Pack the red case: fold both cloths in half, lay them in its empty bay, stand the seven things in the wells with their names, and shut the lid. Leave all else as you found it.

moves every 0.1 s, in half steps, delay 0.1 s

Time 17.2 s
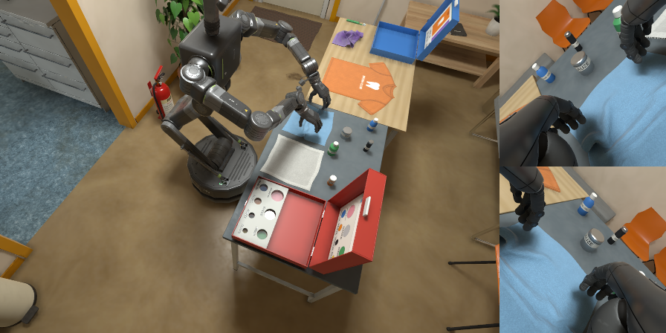C559 R589784487501600500599499485066t515506624i521587625m504587625r488588622l472590609e516718429 L606784527501600499420501560066t515494624i521413626m504413625r488412622l472410609e554732614

R495552497 L498550501
R497546497 L498548501
R497534500 L498534501
R499520498 L497522500
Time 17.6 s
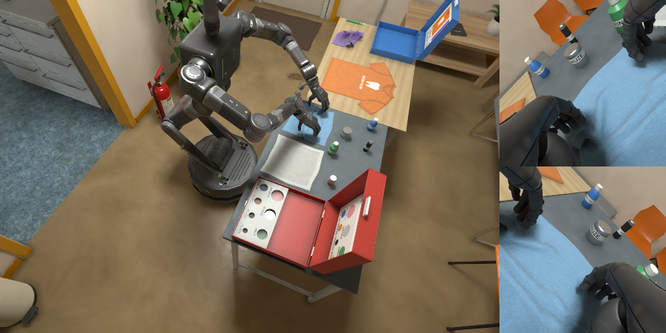C559 R589793486501600500599499485066t515506624i521587625m504587625r488588622l472590609e515723431 L607793527501600499420501560066t515494624i521413626m504413625r488412622l472410609e553735613

R497508500
L497502497
hold
hold
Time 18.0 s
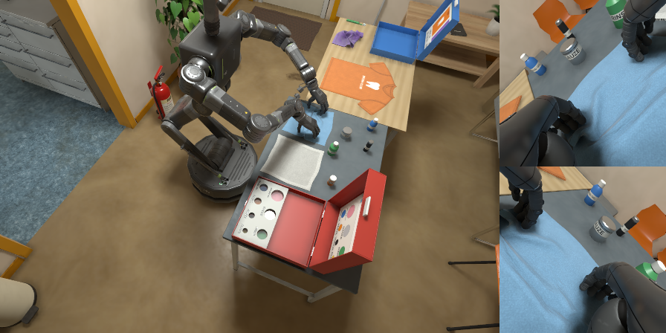C559 R589795486501600500599499485066t515506625i521587625m504587625r488588622l472590609e515723431 L606795527501600499420501560066t515494624i521413626m504413625r488412622l472410609e553736612

L497498500
hold
Lt500499501
R499498498
Lm500499501
hold
Lm500501500r500502500l500501500
Lt501495500i500502500m500502500r500505500l500505500
Lt501491500i500504500m500503500
R499500498 Li500504500
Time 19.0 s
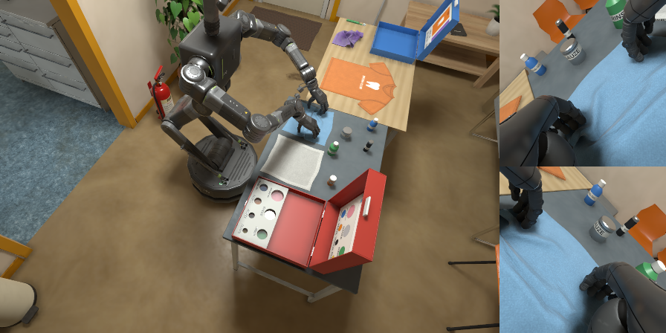C559 R589795486501600500599499485066t515506625i521587625m504587625r488588622l472590609e515723431 L606795527501600499420501560064t515493625i521414626m504413626r488415622l472414609e553736612

Lt501491500i500504500m500504500r500503500l500502500
Lt500494500r500504500l500503500
Lt500496500m500503500r500504500l500504500
Li500501500m500503500r500504500l500504500
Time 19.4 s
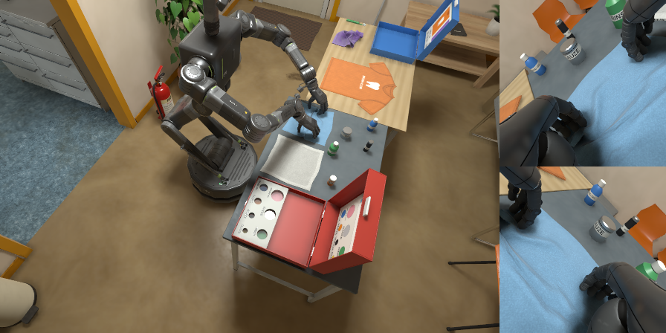C559 R589795486501600500599499485066t515506624i521587625m504587625r488588622l472590609e515723431 L606795527501600499420501560056t515488625i521418626m504417626r488420622l472418609e553736612

Lt500498500
hold
Rt500503500i500496500m500497500r500497500l501495500 Lt500496499i500501499
Rt500505500i500495500m500495500r500495500l501494500 Lt500491499i500504500m500503500r500501500
Ri500495500r500495500l500494500 Lt500489499i500505500m500504499r500502500l500502500
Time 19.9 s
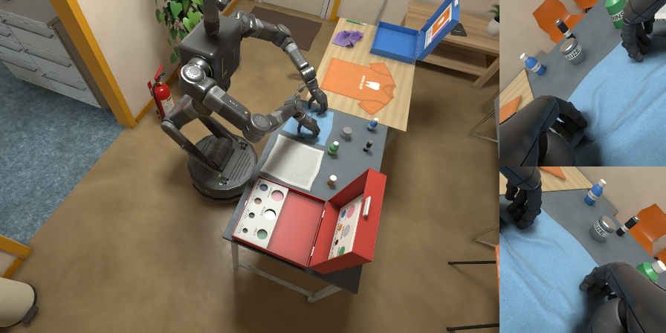C559 R589795486501600500599499485065t515506624i521585625m504586625r488586622l473586609e515723431 L606795527501600499420501560053t515487625i521419625m504418626r488423622l472421609e553736612

R497500497i500495500m500495500r500495500l500494500 Lt501490499i500505500m500506499r500503500l500503500
Rt500505500i500495500m500495500r500495500l500494500 Lt501492499i500506499m500507499r500505500l500505500
Rt500505500i500495500m500495500r500495500l500494500 Lm500506500r500505500l500505500
Rt500505500i500495500m500495500r500495500l500494500 Lt500494499i500505500m500505500r500505500l500504500
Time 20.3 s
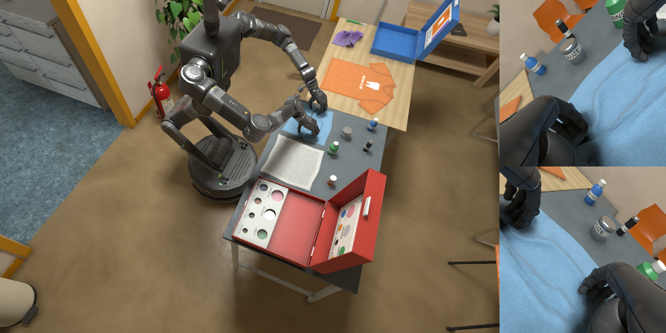C559 R589795486501600500599499485057t515508624i521579625m504581625r488579622l473578609e515723431 L606795527501600499420501560035t516476624i521426625m504425625r488427622l472425609e553736612

Rt500505500i500495500m500495500r500495500l500494500 Lt500495499i500504500m500504500r500504500l500504500
Rt500506500i500495500m500495500r500495500l500494500 Lt500496500i500504500m500504500r500503500l501503500
Rt500506500i500495500m500495500r500495500l500495500 Lt500496500i500504500m500504500r500503500l501504500
Rt500506500i500495500m500495500r500495500l500495500 Lt499504502i500500501m500502501r500503500
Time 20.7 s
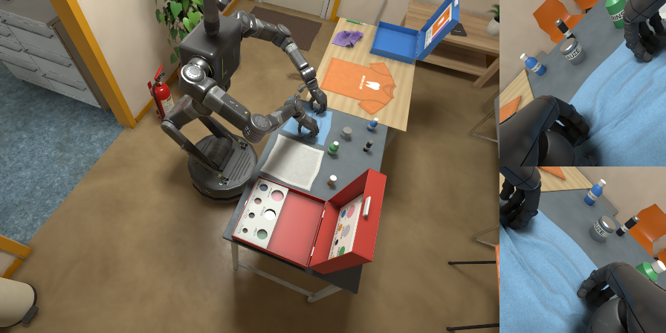C559 R589795486501600500599499485049t515510624i521572625m504576625r488573622l473571609e515723431 L606795527501600499420501560025t516470623i521431625m504429625r488432622l472430609e553736612

Rt500506500i500495500m500495500r500495500l500495500 Lt499501501i500503500m500505500r500506500l500505500
Rt500506500i500495500m500494500r500495500l500495500 Lt499499501i500504500m500505500r500506500l500505500
R499498498t500507500i500495500m500494500r500495500l500495500 L499498498t500496500i500505500m500506500r500506499l500505500
Rt500507500i500495500m500494500r500495500l500495500 Lt500496500i500504500m500505500r500506499l500505500
